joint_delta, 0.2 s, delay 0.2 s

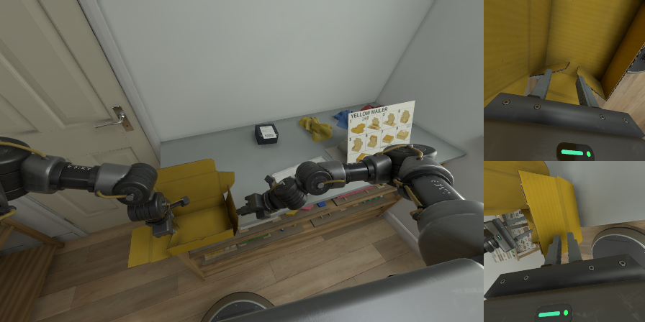R joints 67 43 -98 124 -30 -24 -33, 420 -74 933, 22 66 -72, 8 -74 -66, 13. L joints 88 25 -117 119 -66 -27 97, 444 187 895, 21 1 -98, -97 -10 -21, 47. Torso joints 816. Base. Head -11 46. Camera 126 -18 1513, 68 -13 -72, -19 -98 0

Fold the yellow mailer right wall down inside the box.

R510472505488485501524501 L488501494483507496483501 T499 B500500500
